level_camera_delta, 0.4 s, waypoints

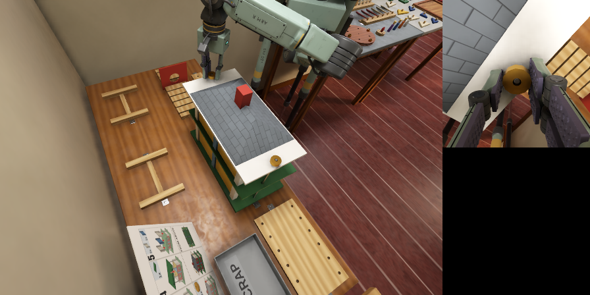R 4 469 604, 0 100 0, -92 0 40, 27. Base. Camera 771, 6 84 54, 100 -7 0

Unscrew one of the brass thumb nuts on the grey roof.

R498499499499397501495 B500500500
